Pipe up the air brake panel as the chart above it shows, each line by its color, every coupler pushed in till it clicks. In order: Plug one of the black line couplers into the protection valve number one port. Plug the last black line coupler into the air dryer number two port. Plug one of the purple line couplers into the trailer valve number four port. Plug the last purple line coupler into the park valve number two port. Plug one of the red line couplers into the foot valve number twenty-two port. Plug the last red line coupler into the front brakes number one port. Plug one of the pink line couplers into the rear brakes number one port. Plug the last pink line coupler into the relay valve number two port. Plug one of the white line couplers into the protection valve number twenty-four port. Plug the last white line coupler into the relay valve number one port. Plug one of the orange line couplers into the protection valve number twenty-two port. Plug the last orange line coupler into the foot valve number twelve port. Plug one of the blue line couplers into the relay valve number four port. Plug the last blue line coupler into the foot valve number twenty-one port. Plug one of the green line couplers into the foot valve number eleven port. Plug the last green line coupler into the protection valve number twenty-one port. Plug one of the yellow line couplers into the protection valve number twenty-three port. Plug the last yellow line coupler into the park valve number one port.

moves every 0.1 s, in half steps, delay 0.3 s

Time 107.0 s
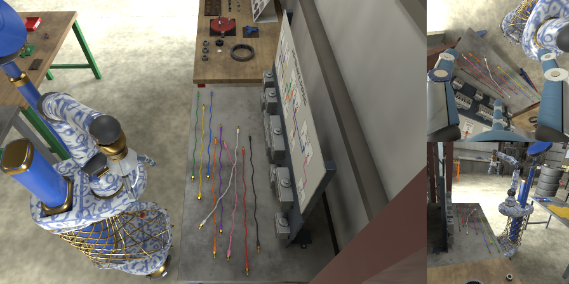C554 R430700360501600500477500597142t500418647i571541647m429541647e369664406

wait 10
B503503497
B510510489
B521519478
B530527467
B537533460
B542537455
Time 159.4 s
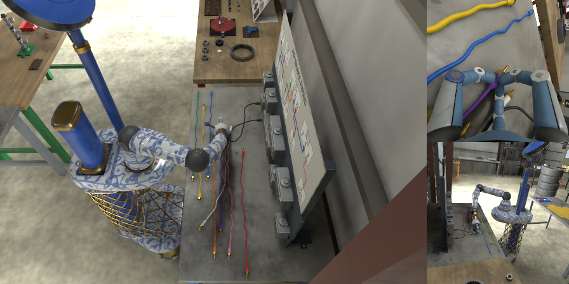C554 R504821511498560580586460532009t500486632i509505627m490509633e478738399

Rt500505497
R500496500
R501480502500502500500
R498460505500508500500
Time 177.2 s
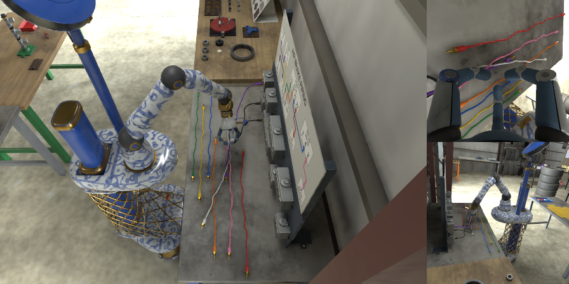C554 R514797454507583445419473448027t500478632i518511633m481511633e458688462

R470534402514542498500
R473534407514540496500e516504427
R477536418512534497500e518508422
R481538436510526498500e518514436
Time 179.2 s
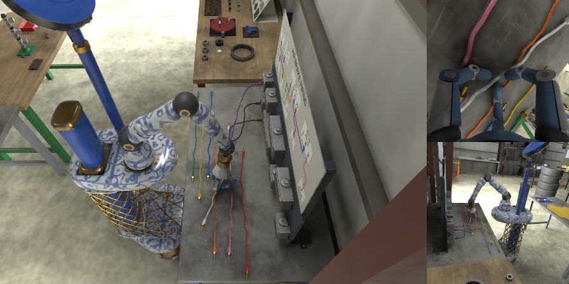C554 R499825414484593466402480494024t500480632i517510633m483511632e470696435

Rt500503500i495497499
Rt500503501i495497500m497499501
Rt500503501i495497500m496499502
Rt500503501i495497500
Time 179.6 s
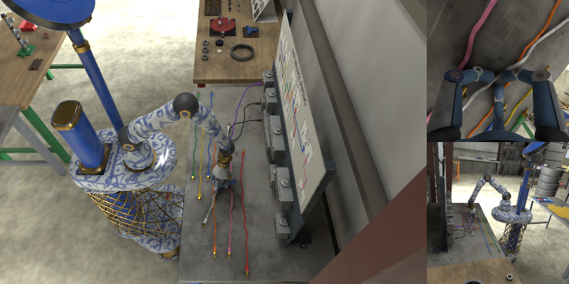C554 R499826414483593467402480494016t500485632i512507633m485512631e470697435

Rt500504501i495496499
Rt500504500i499499499
R499510498t500500499i498498499
R498504496t500503498i494495496m501497500
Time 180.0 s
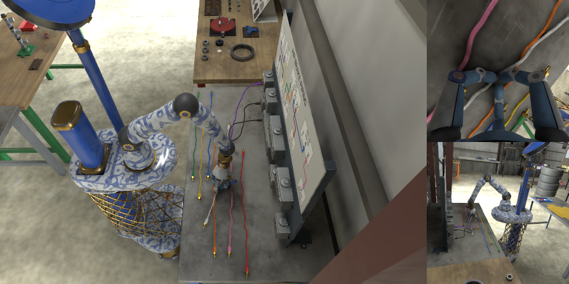C554 R499826414483593467402480494012t500489633i508506634m484512631e470697435

R500488496497498499500t500505496i490493493m505494498
R503470497497496499500t500508495i489492491m507493496
R510466493499490498500i491494493m507495496
R516472491499486498500t500506497
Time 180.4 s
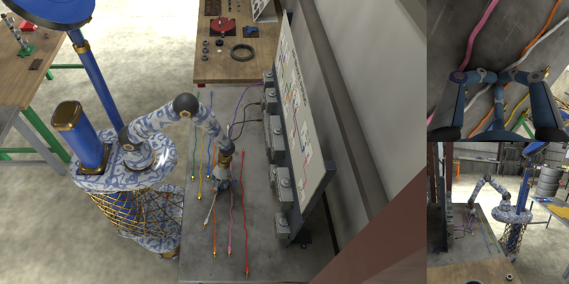C554 R499825414483593466402480494008t500491632i506504633m484511631e469696435

R521486489500484500500t500500502i501498502m497502505
R522496490498484501500t500503502m500500505
R518502492500486500500i501498501m501500503
R509502496500492500500t500504499m504498500
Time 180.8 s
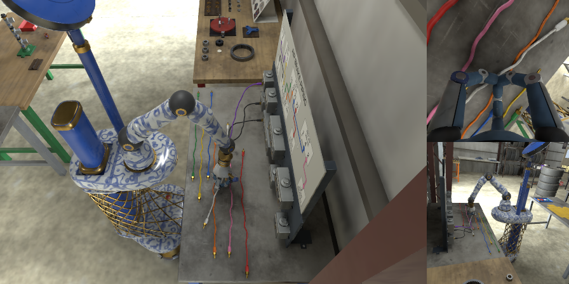C554 R502819412487593465403481487000t500493631i502504631m489506628e467693434

Rm505497500
Rt500501498i501498499m505497500
Rt500494499i507501499m499501500
Rt500489498i511504498m493504499
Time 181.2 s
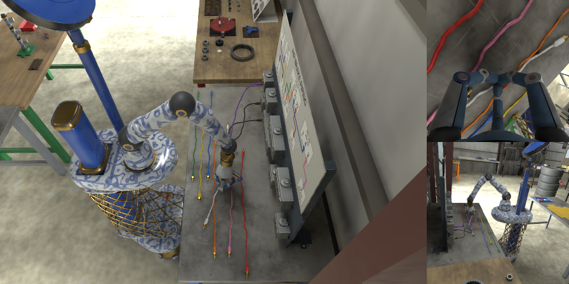C554 R505819410489592463404481479001t500493634i504505634m490506633e467693433

Rt500487500i512506499m490506499
Rt500491500
hold
hold
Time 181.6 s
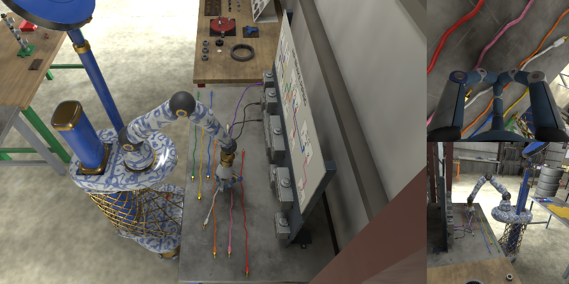C554 R505819410489592463404481479013t500485633i512507632m488507632e467693433

hold
hold
R496502502500504500500
R492506506500508500500
R485508511498514501500
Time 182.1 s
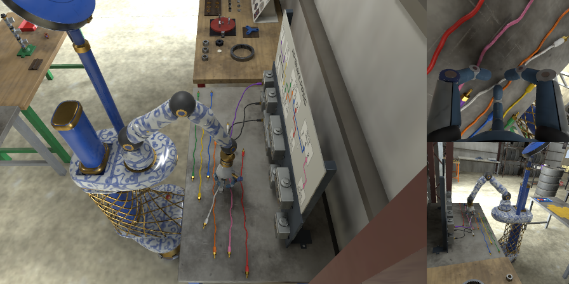C554 R505819410489592463404481479027t500479633i518511633m482511632e467693433

R480512513498518501500
R481516512500518500500
R484518509500516500500
R489518505498510501500
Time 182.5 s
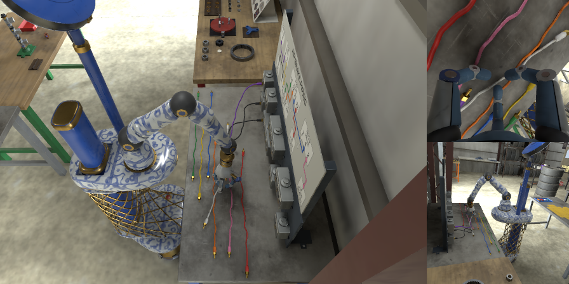C554 R502821413486592464403480488027t500479633i518511633m482511632e468694435

R494520502t500502500i499500500
R498516501t500506500i496497500m504498501
R500512500m503497501
R501514497t500504500i496497500
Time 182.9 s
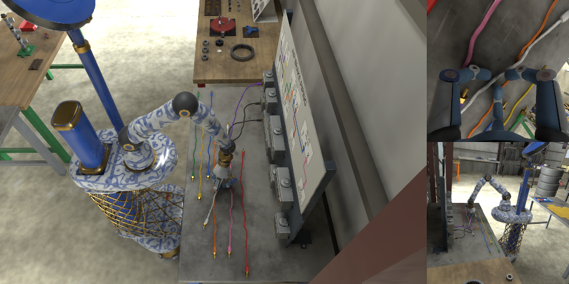C554 R499825414483592464402480496027t500479633i518511633m482511632e470697436

R500514496499500498500t500503500i495498500m502496501
R500514496t500503501i495498500m498498501
Rt500503501i495497500m497498501
R499514494t500503501i495497500
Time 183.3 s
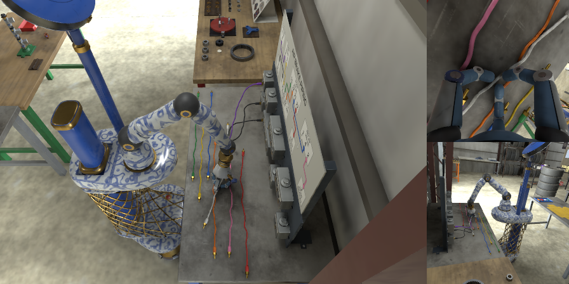C554 R499826415483592466402480496016t500486632i513508633m486512632e471697435

Rt500503501i495497500m496498502
Rt500503501i499499499m496498502
Rt500504500
Rt500504500
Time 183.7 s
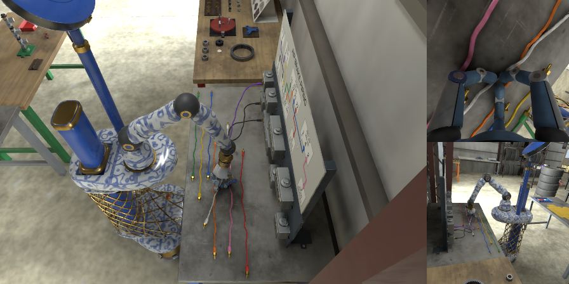C554 R499826415483592466402480496010t500490632i509506633m486512630e471697435

Rt500504500m496498502
R499510494t500501499i498498498m497498501
R499508494t500503497i493495495m501495499
R500502496t500506495i490493492m505493497
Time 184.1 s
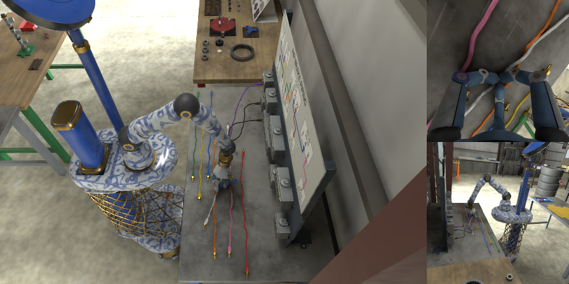C554 R500826415483592466402480496008t500494632i510507633m486512630e471697435

R500496496i491494493m506493497
R500492496
R499486498t500505497i492494494m503497499
R500486500t500500502i500499502m496501505
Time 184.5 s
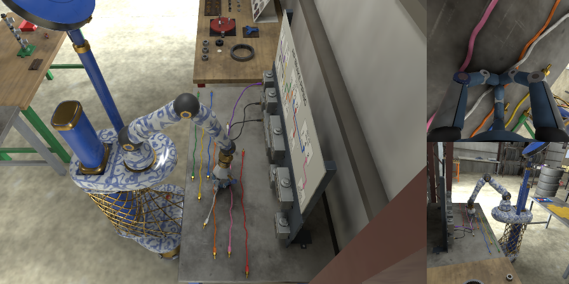C554 R499825414483592466402480496002t500496630i506505631m488509628e470697435

Rt500503502i498497502m499500505
Ri497496501
Rt500500499m503498502
Rm504498501
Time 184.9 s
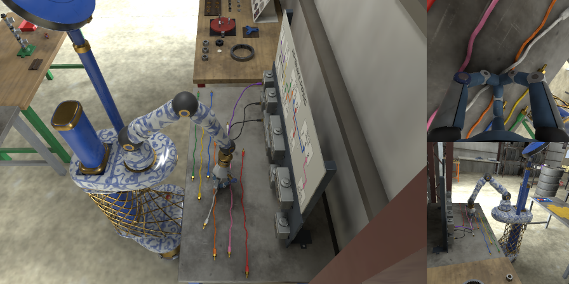C554 R499823414483592465402481496002t500496633i507506634m489507631e469695435

Rm504497500
Rt500502499m505497500
Rt500502498i497498497m502499498
Rt500504497i495497496m504498497
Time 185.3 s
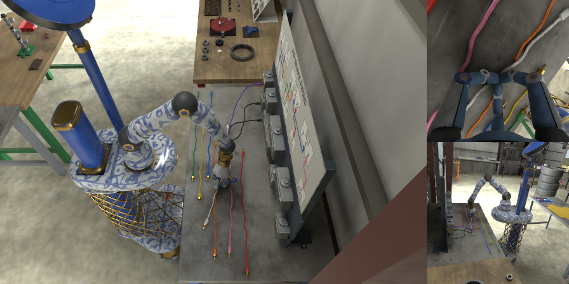C554 R499823414483592465402481496000t500494634i506504635m491505633e469695435

hold
Ri495497496
hold
hold
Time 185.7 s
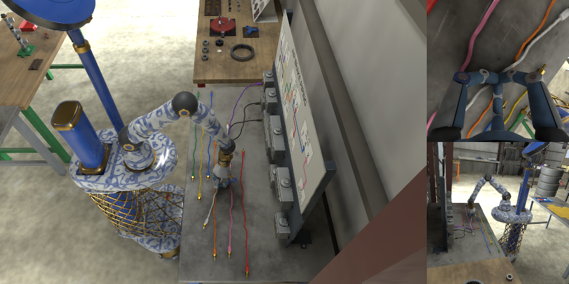C554 R500823414483592465402481496000t500494634i506504634m492504633e469695435

Rt500503498
hold
Ri495498497
Rt500502498
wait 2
Ri496498497
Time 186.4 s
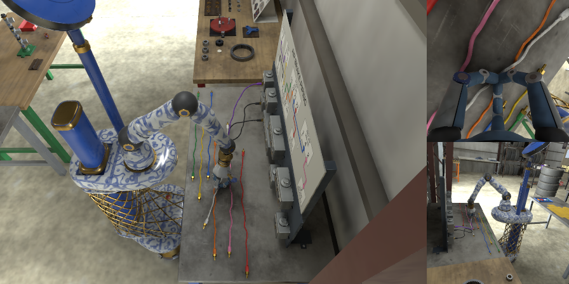C554 R499823414483592465402481496000t500494633i506504634m492504633e469695435

Rt500502498
hold
hold
Rt500502498i496499497m503499498
hold
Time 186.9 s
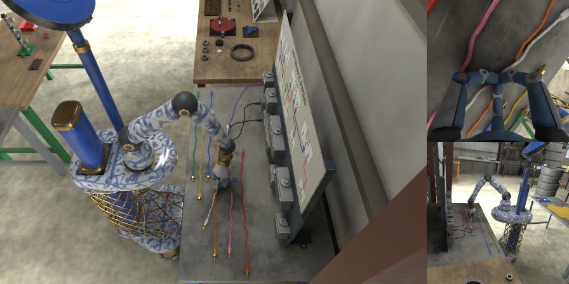C554 R500823414483592465402481496000t500493633i506504634m492504633e469695435

Ri497499497
Rt500497499i501502498m499501499
Rt500488500i509506499m493504500
Rt500484500i513508499m490506500
hold
Ri507503501m494503501
Rt500499500
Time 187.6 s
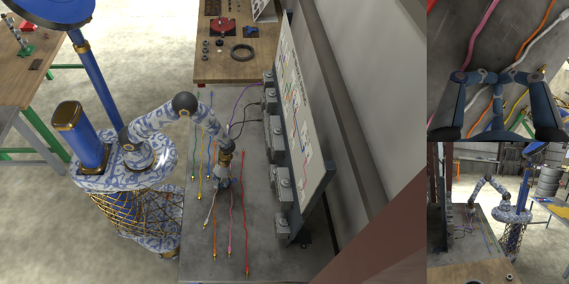C554 R500823414483592465402481496011t500486633i510508632m489506632e469695435

Ri501500500m499501500
R500494500t500501500i500499500
R501478502500498500500
R503468507502494499500
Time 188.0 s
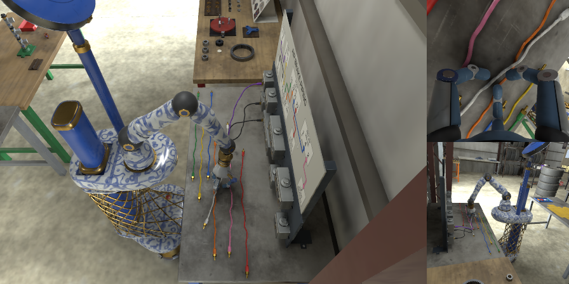C554 R500823414483592465402481496029t500477633i519512633m482510633e469695435

R510476522506486498500t500501500i499499500
R515490535508476499500
R521498543510470498500
R523502547510466498500
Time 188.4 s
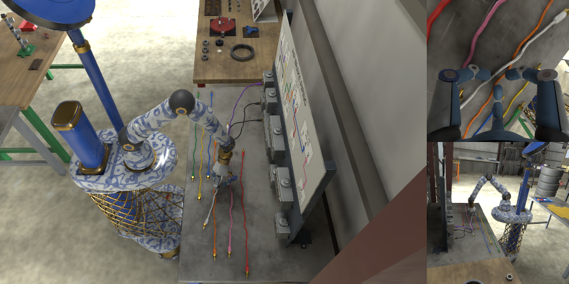C554 R501818417487593466402482488027t500478633i519511633m482510632e466692435

R521502548510466498500
R521504548513466499500
R518504542511470500500
R516506532508476499500
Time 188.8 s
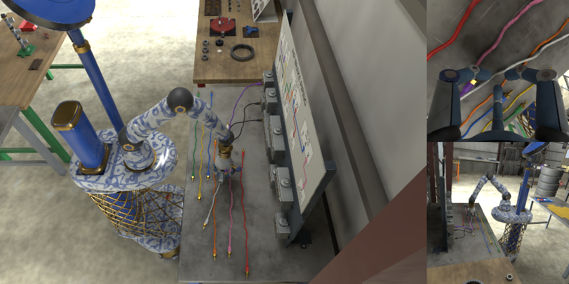C554 R506818427496595471408485463027t500479632i519511633m482510632e465691436

R511516521506484499500
R505524511
R497522503502500499500
R489516500502506499500
